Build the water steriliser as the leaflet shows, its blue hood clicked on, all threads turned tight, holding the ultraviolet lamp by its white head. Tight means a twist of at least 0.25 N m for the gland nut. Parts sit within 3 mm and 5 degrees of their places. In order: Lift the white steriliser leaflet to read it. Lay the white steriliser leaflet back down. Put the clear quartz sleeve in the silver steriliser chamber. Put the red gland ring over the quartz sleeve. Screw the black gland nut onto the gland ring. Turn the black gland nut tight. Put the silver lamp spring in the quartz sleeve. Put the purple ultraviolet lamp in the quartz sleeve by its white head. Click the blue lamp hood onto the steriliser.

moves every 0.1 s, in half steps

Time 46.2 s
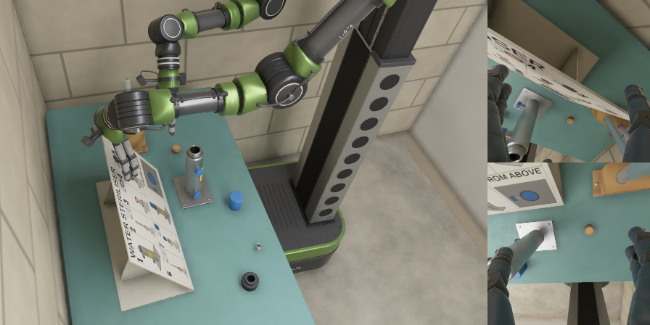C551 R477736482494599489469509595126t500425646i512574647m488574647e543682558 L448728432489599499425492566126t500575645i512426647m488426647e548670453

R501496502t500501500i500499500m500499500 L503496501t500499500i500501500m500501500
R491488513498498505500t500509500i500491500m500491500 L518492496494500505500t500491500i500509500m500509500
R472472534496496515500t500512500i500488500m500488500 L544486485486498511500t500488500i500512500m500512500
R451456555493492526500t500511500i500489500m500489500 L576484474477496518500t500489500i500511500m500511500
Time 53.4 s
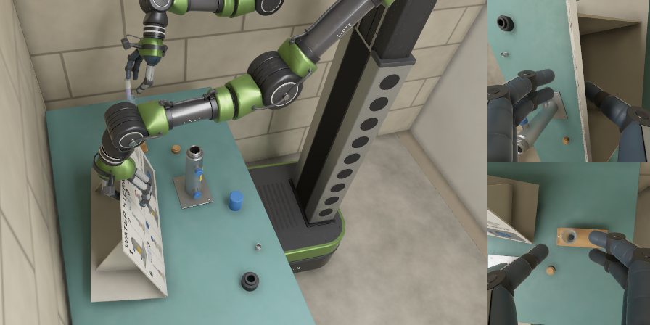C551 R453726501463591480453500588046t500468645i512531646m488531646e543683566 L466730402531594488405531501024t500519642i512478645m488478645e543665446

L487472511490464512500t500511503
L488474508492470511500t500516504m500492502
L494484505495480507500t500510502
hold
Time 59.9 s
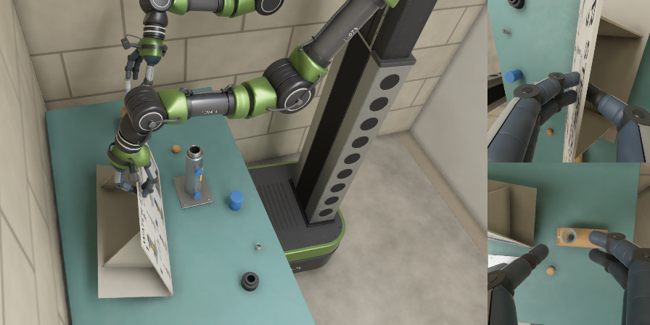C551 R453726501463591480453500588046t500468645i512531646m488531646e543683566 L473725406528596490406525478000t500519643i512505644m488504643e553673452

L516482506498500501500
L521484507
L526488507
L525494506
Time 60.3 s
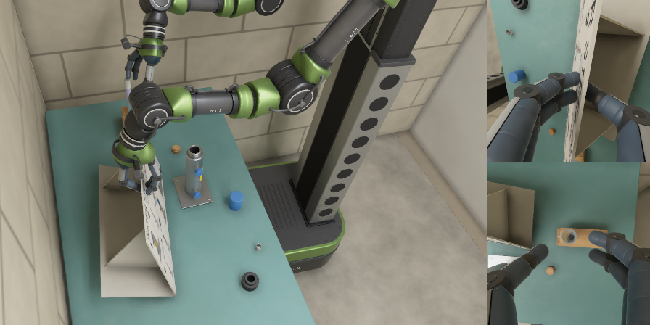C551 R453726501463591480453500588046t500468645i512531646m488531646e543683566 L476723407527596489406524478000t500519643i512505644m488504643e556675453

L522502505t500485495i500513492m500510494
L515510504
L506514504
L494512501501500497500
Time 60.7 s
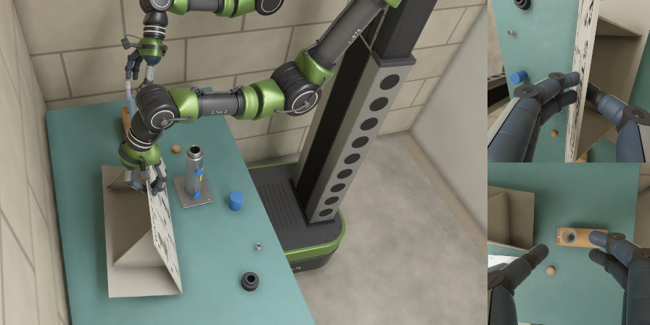C551 R453726501463591480453500588046t500468645i512531646m488531646e543683566 L478725408527596489406524478000t500520644i512505644m488505643e558677454

L481508498502500495500
L473510495503500492500
L469510495503500492500
L466512494502500490500
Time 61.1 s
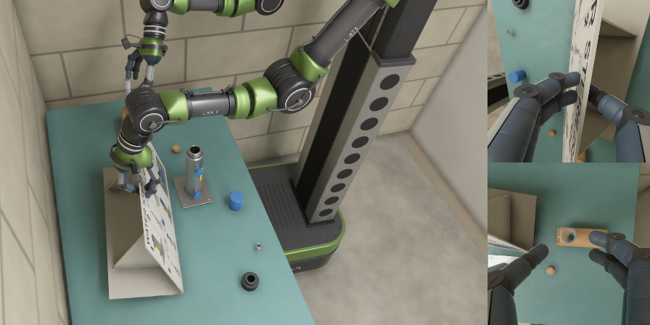C551 R453726501463591480453500588046t500468645i512531646m488531646e543683566 L474726407531595491407528478000t500520644i512505644m488505643e552673452

L466514494502500490500
L466514494
R503496501 L469514495501500493500
L473514495501500493500
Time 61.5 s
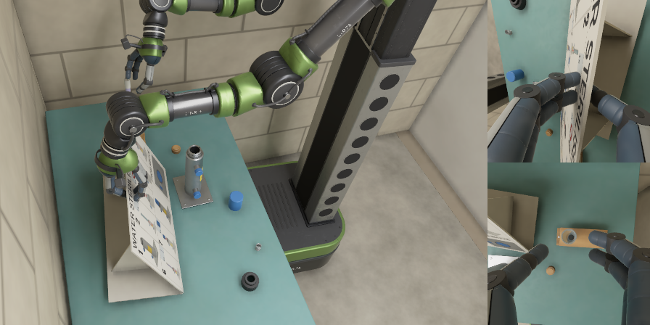C551 R453726501463591480453500588046t500468645i512531646m488531646e543683566 L467729405535593491408533478000t500520644i512505644m488505643e544666449

L479512497501500493500
L483510497502500495500
L486510498
L484508499501502497500
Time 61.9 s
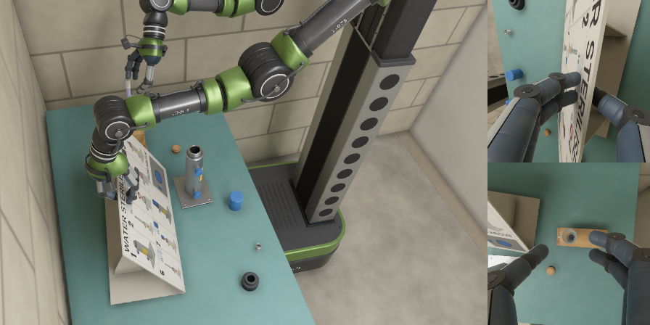C551 R453726501463591480453500588046t500468645i512531646m488531646e543683566 L463731404539592492409536478000t500520644i512505644m488505643e537659446

L484506499500502496500
hold
hold
hold
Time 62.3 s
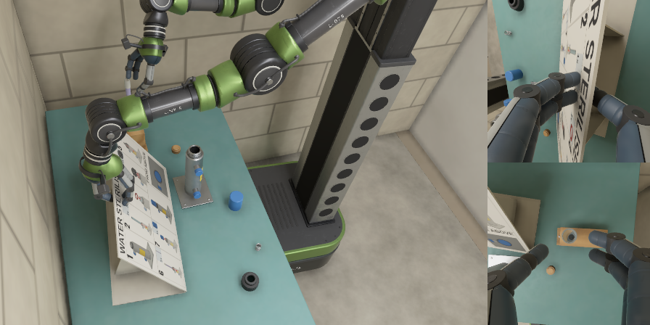C551 R453726501463591480453500588046t500468645i512531646m488531646e543683566 L461732404541591492410538479000t500520644i512505644m488505643e532654445

hold
L501500502t500489496i500509495m500507496
Lt500496499i500503499m500503499
Lt500501500i500499500m500499500
Lt500502500i500498500m500498500
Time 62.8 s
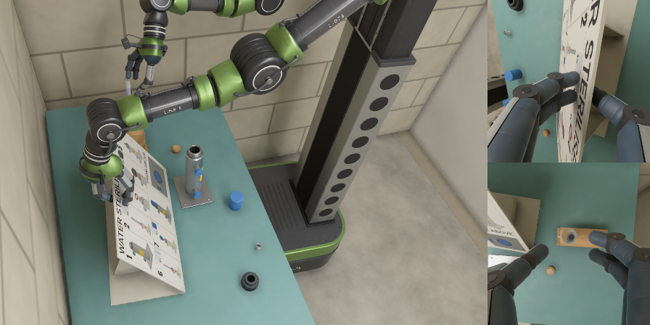C551 R453726501463591480453500588046t500468645i512531646m488531646e543683566 L461732404540591492410538479000t500521644i512503645m488503644e532654445

Lt500504500i500497500m500497500
Lt500504500i500497500m500497500
Lt500513501i500478501m500477502
Lt500521501i500460500m500468501
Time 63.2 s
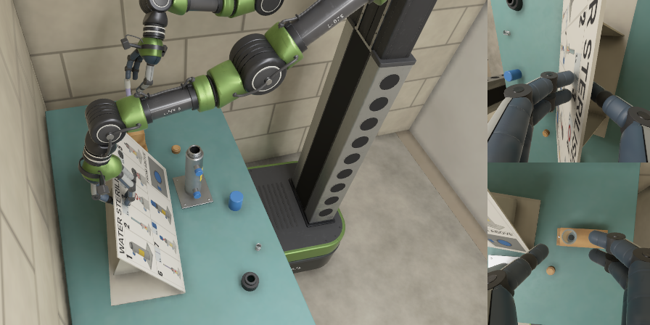C551 R453726501463591480453500588046t500468645i512531646m488531646e543683566 L461732404541591492410538479011t500526644i512498645m488497644e532654445

Lt500527501i500458501m500465502
Lt500518501i500473501m500472502
Lt500508500m500484501
Lt500499500
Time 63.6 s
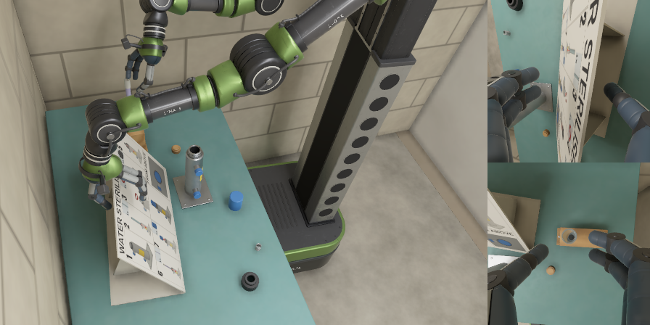C551 R453726501463591480453500588046t500468645i512531646m488531646e543683566 L461732404541591492410538479073t500550646i512459647m488460647e532654445

Lt500495500m500497500
Lt500494500
hold
hold
hold
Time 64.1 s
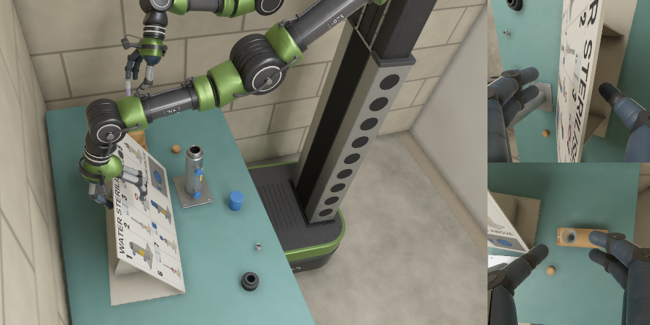C551 R453726501463591480453500588046t500468645i512531646m488531646e543683566 L461732404540591492410538479068t500544646i512459647m488458647e532654445

hold
L501492502501498502500
L488474499498500510500
L475454494495500518500
L464432491493500526500
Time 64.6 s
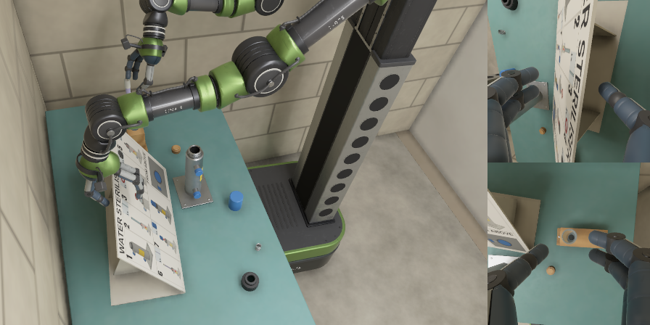C551 R453726501463591480453500588046t500468645i512531646m488531646e543683566 L458728403535593491408532479068t500544646i512459647m488458647e534656445

L468416489491500531500
L498412492489500532500
L538416495485502529500
L580442495478508524500
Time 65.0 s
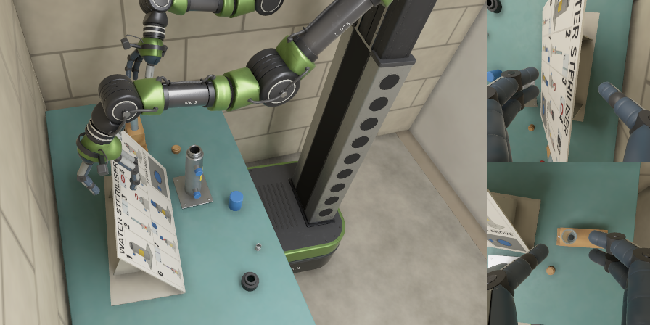C551 R453726501463591480453500588046t500468645i512531646m488531646e543683566 L456716401519597485404515478068t500544646i512459647m488458647e542665448

L607468492469514518500
L626500490464518513500
L632520487464520509500
L633540484467520505500
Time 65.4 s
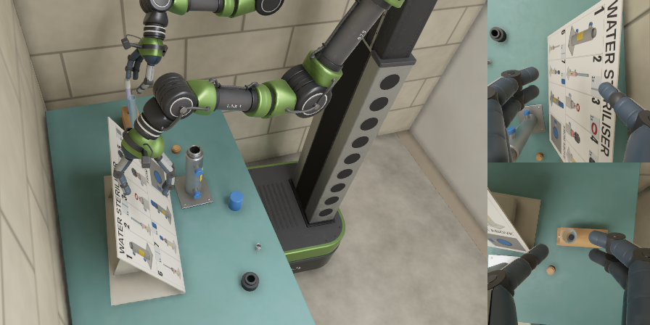C551 R453726501463591480453500588046t500468645i512531646m488531646e543683566 L478714399506593464401501487068t500544646i512459647m488458647e565680457

L630554483470520503500
L623566483474520502500
L618574482479520502500
L614580482482520500500
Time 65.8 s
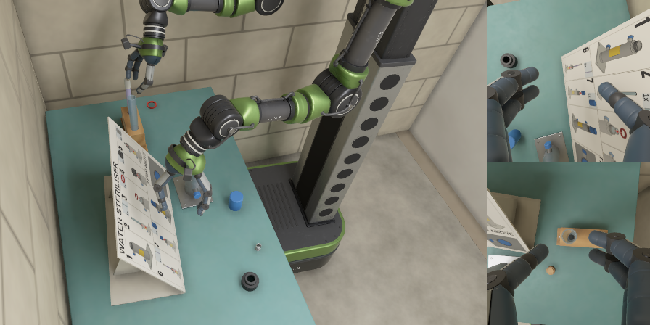C551 R453726501463591480453500588046t500468645i512531646m488531646e543683566 L496724396500587451400498498068t500544646i512459647m488458647e588687466

L611584481487520500500
L608584481490522498500
L606584480495522498500
L606586480498522496500
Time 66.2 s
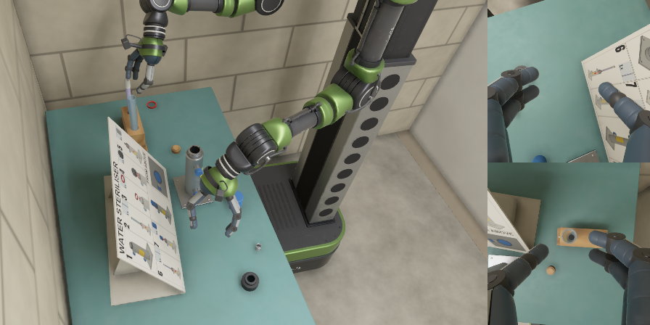C551 R453726501463591480453500588046t500468645i512531646m488531646e543683566 L514739392494584446401499511068t500544646i512459647m488458647e602688475

L606588480500522496500
L605586478505522496500
L603586479509522496500
L596586478513524496500
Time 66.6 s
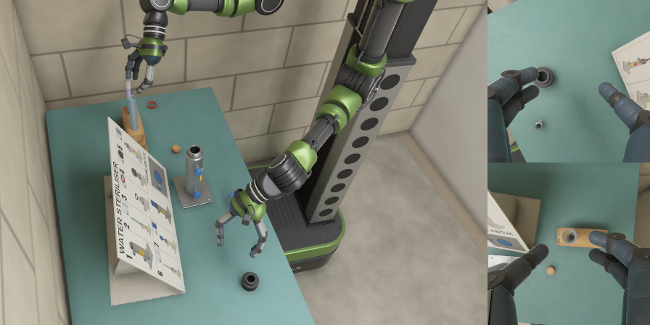C551 R453726501463591480453500588046t500468645i512531646m488531646e543683566 L532754388489586450403501523068t500544646i512459647m488458647e605688481

L585586479515524495500
L564578480517520494500
L541568484517516494500
L522542489513510496500
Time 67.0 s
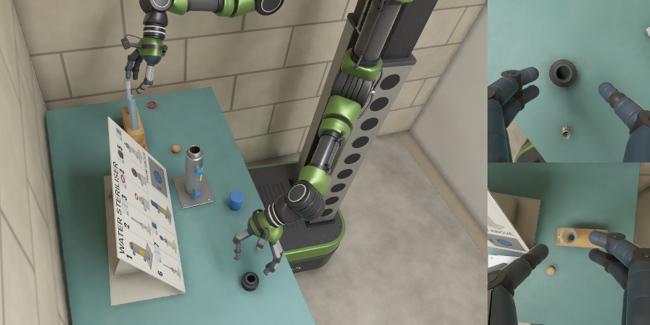C551 R453726501463591480453500588046t500468645i512531646m488531646e543683566 L544770385485591461407500536068t500544646i512459647m488458647e601688476

hold
L504502500
hold
hold
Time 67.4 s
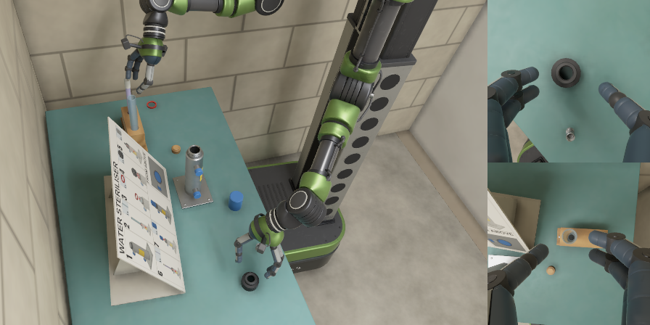C551 R453726501463591480453500588046t500468645i512531646m488531646e543683566 L545772384485592463407500538068t500544646i512459647m488458647e599688473

hold
hold
L500498500
L498498501
hold
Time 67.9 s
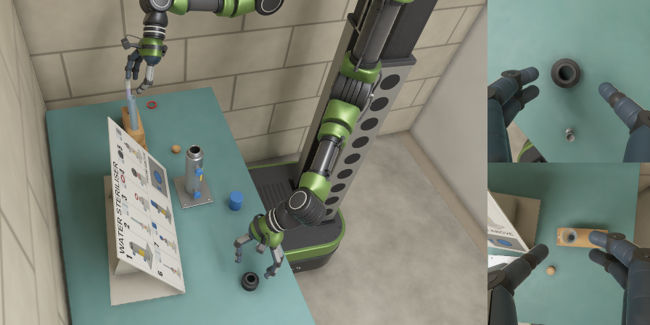C551 R453726501463591480453500588046t500468645i512531646m488531646e543683566 L545772384486592464407500538068t500544646i512459647m488458647e599688472

hold
hold
R495524498t500503500i500497500m500497500
R488552493i500498500m500498500
R485566492t500511497i500492498m500492498
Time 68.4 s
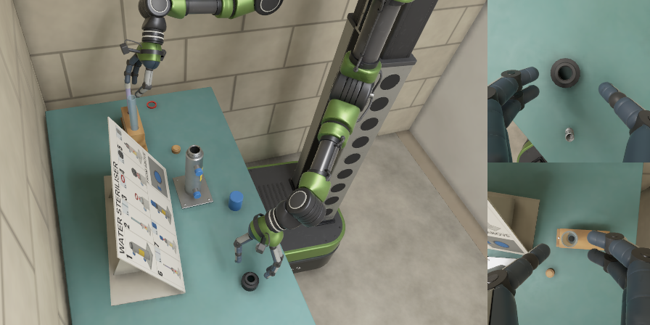C551 R452731500463591480453500588041t500470645i512529646m488529646e542683565 L545772384486592463407500538068t500544646i512459647m488458647e599688472

R488562493t500503500i500498500m500498500
R491548495t500510498i500492499m500492499
R495536498t500498501i500502501m500502501 L503496501
R498520501t500497501i500501501m500501501
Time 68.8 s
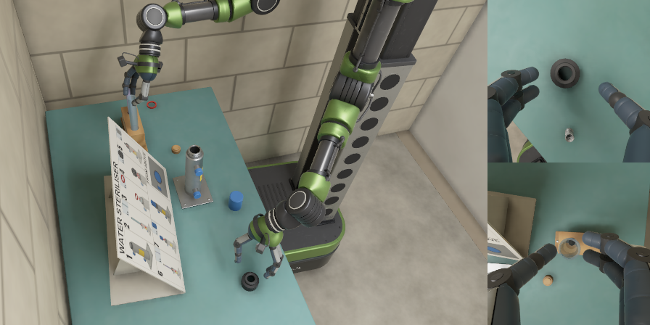C551 R450739499463591480453500588029t500478644i512523646m488523646e540682564 L545772384486592463407500538068t500544646i512459647m488458647e599688472

Ri500503501m500503501
hold
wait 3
R502496504
R502494504
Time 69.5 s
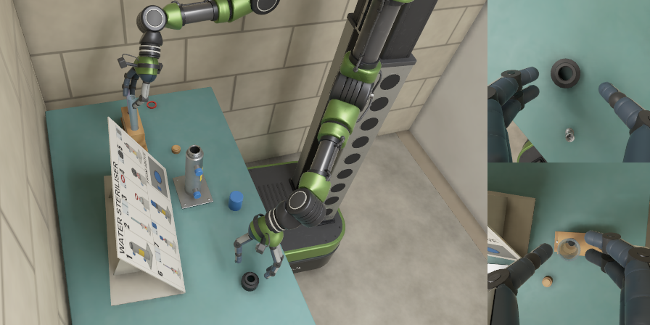C551 R450741499463591480453500588036t500473645i512526647m488526647e540682564 L545772384486592463407500538068t500544646i512459647m488458647e599688472

hold
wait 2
Rt500503500i500497500m500497500
Rt500505500i500495500m500495500
hold
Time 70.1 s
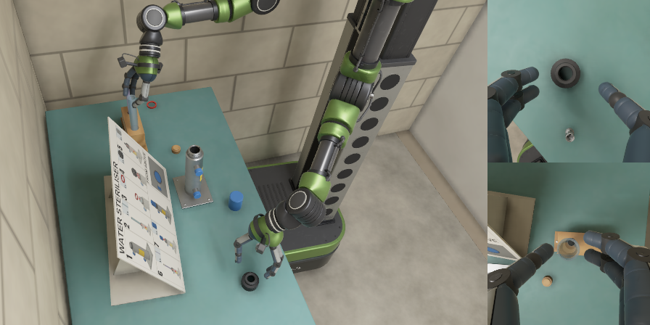C551 R450740499463591480453500588032t500475645i512524647m488524647e540682564 L545772384486592463407500538068t500544646i512459647m488458647e599688472

Rt500505500i500495500m500495500
Rt500505500i500495500m500495500
Rt500505500i500495500m500495500
Rt500505500i500495500m500495500
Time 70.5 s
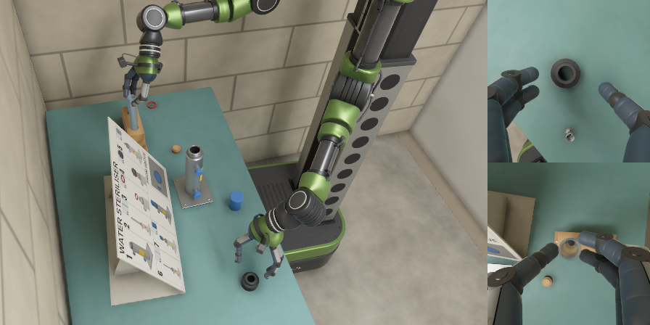C551 R450740499463591480453500588021t500481645i512518647m488518647e540682564 L545772384486592463407500538068t500544646i512459647m488458647e599688472

Rt500502500i500495500m500495500
Ri500499499m500498499
Rt500507497i500496498m500495498
Rt500512495i500493497m500492497
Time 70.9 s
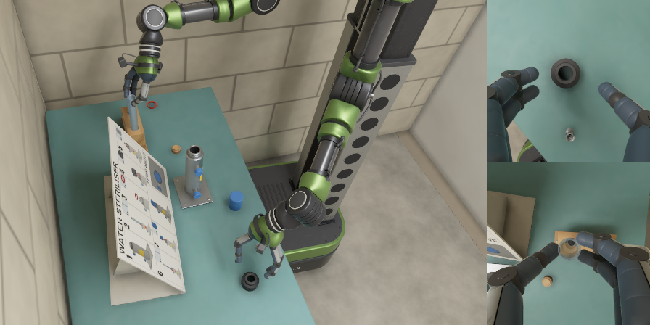C551 R450740499463591480453500588018t500482645i512517646m488517647e540682564 L545772384486592463407500538068t500544646i512459647m488458647e599688472

Rt500514495i500491497m500491497
R502494504i500490497m500490497
R504482503t500511496
R504464503
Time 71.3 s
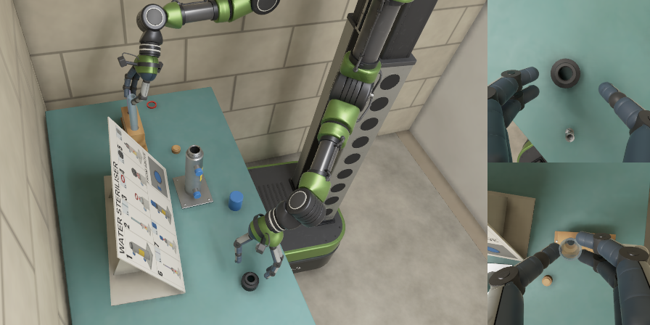C551 R450739499463591480453500588016t500483645i512516646m488517647e540682564 L545772384486592463407500538068t500544646i512459647m488458647e599688472

R503436501m500490496
R503412501
R513394496500498500500
R528386489
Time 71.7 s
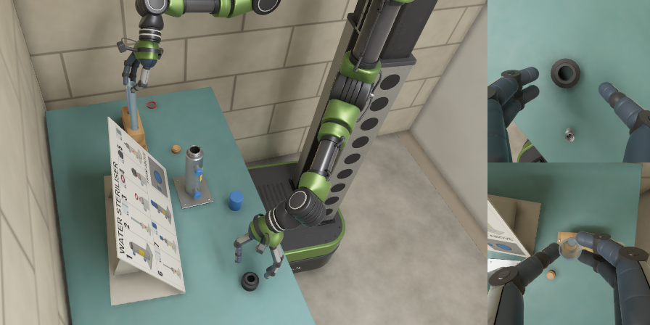C551 R451725499463591480453500588016t500483645i512516646m488517646e540682564 L545772384486592463407500538068t500544646i512459647m488458647e599688472

R551388477502496499500
R572396465502494499500
R586406458504492498500
R593412453503490496500
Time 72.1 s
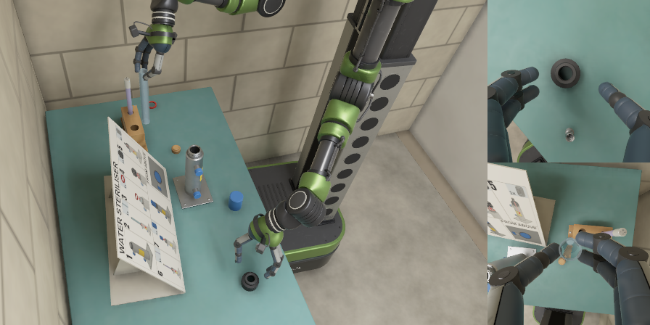C551 R463708493464591480450499587016t500483645i512516646m488516646e544683563 L545772384486592463407500538068t500544646i512459647m488458647e599688472

R596416451503490496500
R598420450501490497500
R596424451501490497500
R591428454501490497500
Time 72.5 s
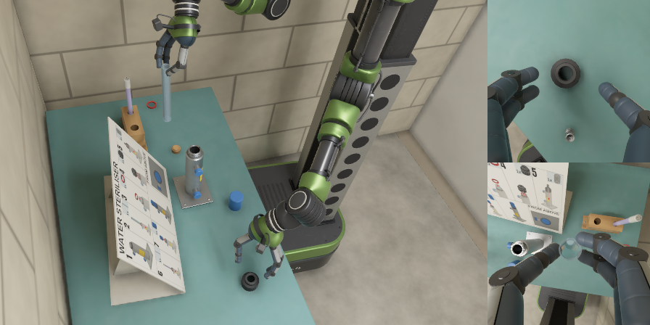C551 R479695484466592479445499583016t500483645i512516646m488516646e547683560 L545772384486592463407500538068t500544646i512459647m488458647e599688472

R578436460501492497500
R564448467501492497500
R541466480
hold
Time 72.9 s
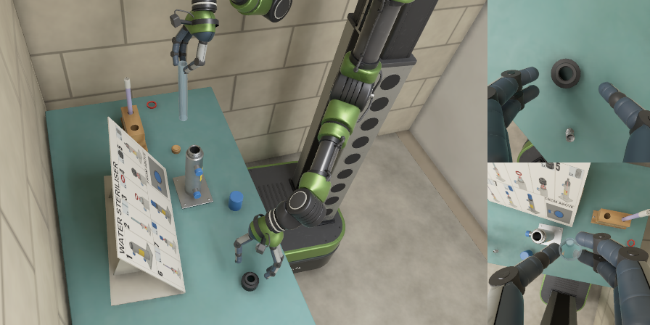C551 R489687478468592478442499581016t500483645i512516646m488516646e548682556 L545772384486592464407500538068t500544646i512459647m488458647e599688472

R507492501
hold
hold
R510498484
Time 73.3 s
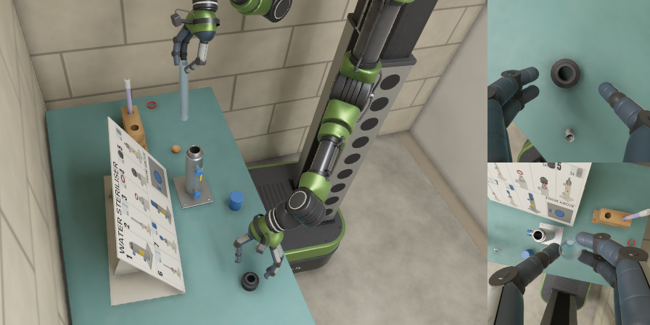C551 R490686478468592478441499581016t500483645i512516646m488516646e548682556 L545772384486592463407500538068t500544646i512459647m488458647e599688472

R520498464
R528498444501500502500
R530498439
R533498435499500503500
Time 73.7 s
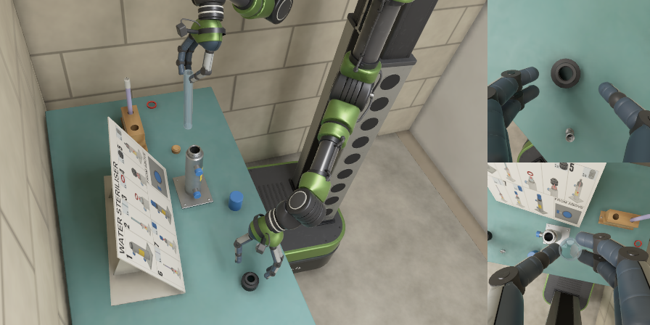C551 R493687470468592479441498581016t500483645i512516646m488516646e548681552 L545772384486592463407500538068t500544646i512459647m488458647e599688472

R533498435
R532498438
R529500441499500503500
R525506455
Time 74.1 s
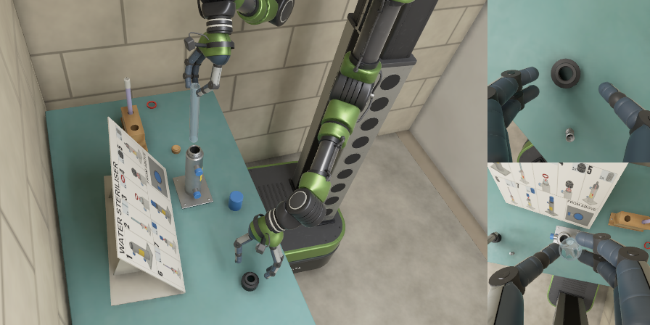C551 R499687457467592479442498581016t500483645i512516646m488516646e548679546 L545772384486592463407500538068t500544646i512459647m488458647e599688472

R516514470
R509520487
R505524496
R504524503
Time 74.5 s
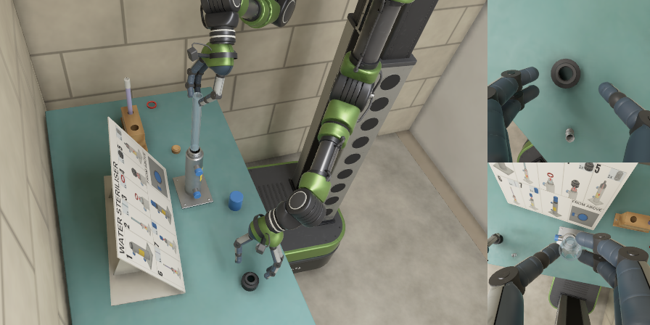C551 R500691454466592479442497581016t500483645i512516646m488516646e549679545 L545772384486592464407500538068t500544646i512459647m488458647e599688472

R502522504
R502514504
hold
hold
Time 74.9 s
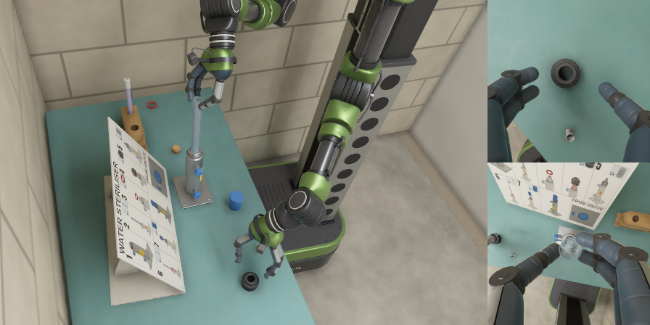C551 R500694454466592479442498581016t500483645i512516646m488516646e550680547 L545772384486592464407500538068t500544646i512459647m488458647e599688472

L501496502
hold
R502498504
R502518504
R502540504
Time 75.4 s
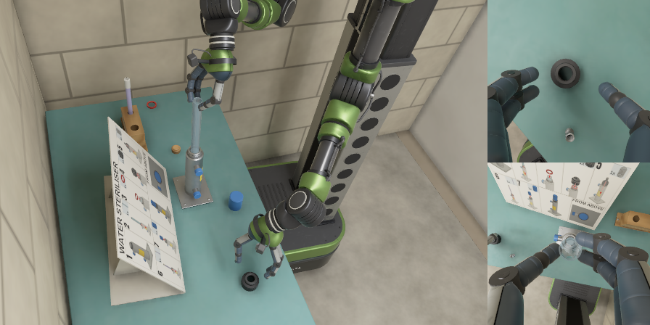C551 R500696454466592479442498581016t500483645i512516646m488516646e550680547 L545772384486592463407500538068t500544646i512459647m488458647e599688472

R502562504
R502572504
R502582504
R501586502
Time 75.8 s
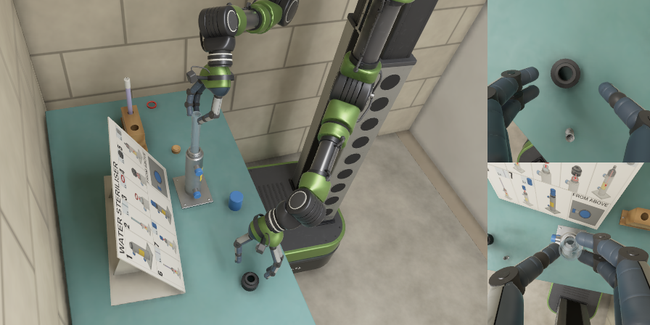C551 R500707454466592479442498581016t500483645i512516646m488516646e553682550 L545772384486592463407500538068t500544646i512459647m488458647e599688472

R504590503
R504592503
R504592503
R502588504
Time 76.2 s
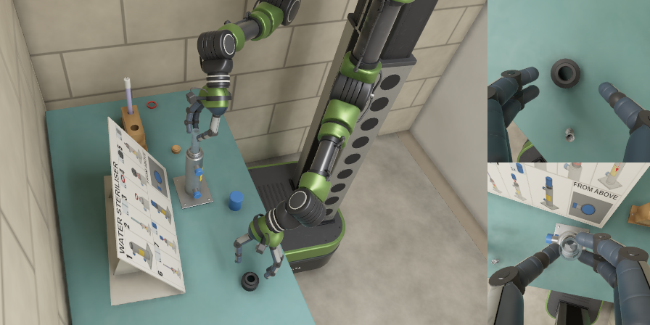C551 R500726454467592479442497581016t500483645i512516646m488516646e554683553 L545772384486592464407500538068t500544646i512459647m488458647e599688472

R502572504
R501554502
R501538502
R501528502
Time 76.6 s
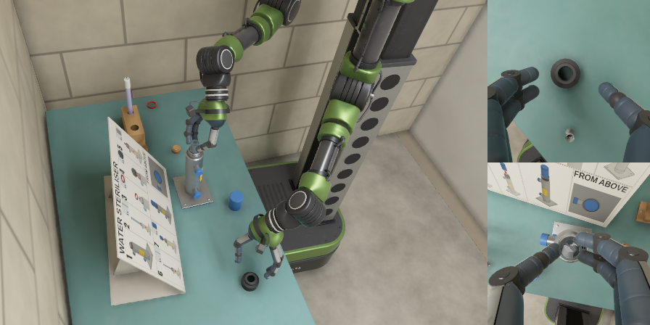C551 R500736454466592479442498581016t500483645i512516646m488516646e555683554 L545772384486592464407500538068t500544646i512459647m488458647e599688472

R502516504
hold
hold
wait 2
Rt500507498i500493498m500493499
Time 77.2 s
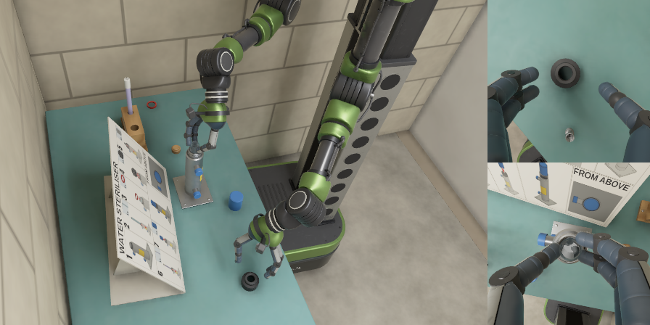C551 R500737455466592479442497581016t500483645i512516646m488517646e555683554 L545772384486592463407500538068t500544646i512459647m488458647e599688472

Rt500494503i500508503m500509504
Rt500471506i500533505m500524505
Rt500455504i500549502m500543504
Rt500451498i500540500m500541499
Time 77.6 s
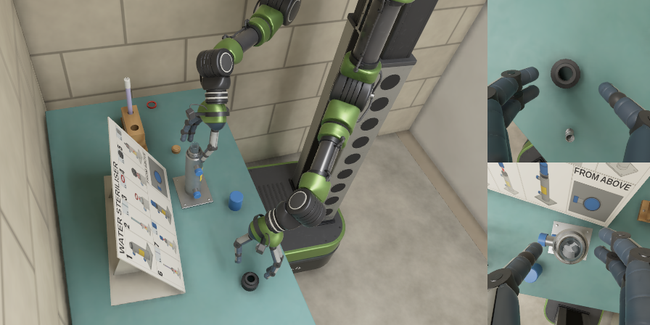C551 R500738454466592479442497581081t500451651i512552652m488547652e555683554 L545772384486592464407500538068t500544646i512459647m488458647e599688472

Rt500466495i500526496m500530497
Rt500482495i500516495m500521495
hold
hold
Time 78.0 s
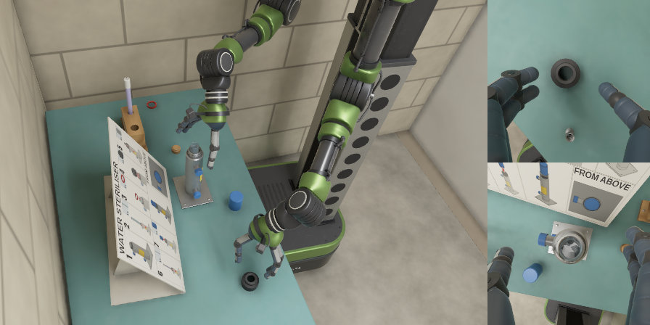C551 R500737454466592478442498581126t500426646i512572647m488573647e555683554 L545772384486592463407500538068t500544646i512459647m488458647e599688472

R501482502t500507500i500493500m500493499
R501466502t500512500i500488500m500489499
R498452510499508503500t500511500i500489500m500490499
R493450523500516504500t500510499i500490499m500490499
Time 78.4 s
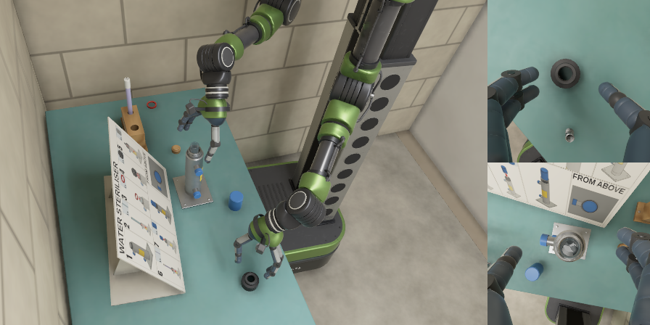C551 R500732455465591479443497582107t500437646i512561647m488562647e555683554 L545772384486592464407500538068t500544646i512459647m488458647e599688472

R483452548498528505500t500510500i500490500m500489500
R473458569496538506500t500511500i500489500m500488500
R465466588496544506500t500511500i500488500m500488500
R461474597495546504500t500511499i500489497m500488497
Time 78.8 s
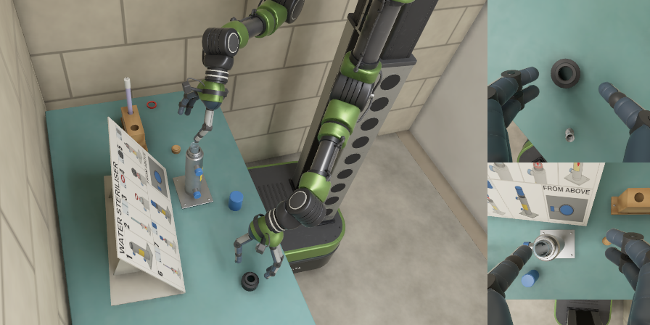C551 R495726467459590486463497593081t500450646i512548647m488548647e559686561 L545772384486592464407500538068t500544646i512459647m488458647e599688472

R457484603495546503500t500511494i500489492m500488492
R454494607493546504500t500512489i500488486m500487486
R453506610492546502500t500513485i500489487m500489487
R453514610491546500500t500505496i500499500m500501500
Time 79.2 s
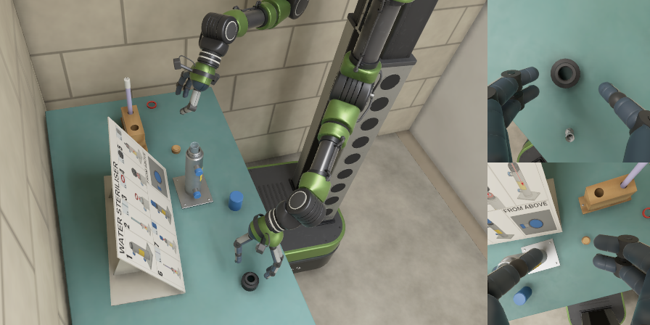C551 R487725485455589494489502599050t500465634i512532633m488532633e564688571 L545772384486592464407500538068t500544646i512459647m488458647e599688472

R453526610490544498500t500504499i500498500m500498500
R451534610489544496500t500501498i500500499m500500499
R452546608488544495500t500503497i500496496m500496496
R453554605489544492500t500506496i500495497m500495497
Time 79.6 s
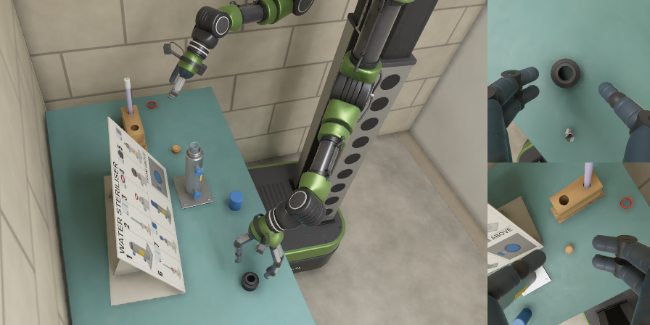C551 R479731501457590498512508599048t500467632i512532633m488532633e569688578 L545772384486592464407500538068t500544646i512459647m488458647e599688472

R453562601488542488500t500500497i500499497m500499497
R452566599488542488500t500500499i500501500m500500499
R453572596489542486500t500498499i500501499m500501499
R456578593489540483500
